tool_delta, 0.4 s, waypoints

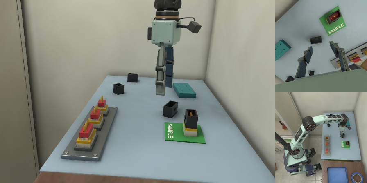R 88 201 674, 4 100 -2, -37 0 -93, 72. Base. Camera 301, 1 32 95, 100 -4 0

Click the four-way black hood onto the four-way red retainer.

R517478533500495511500 B500500500
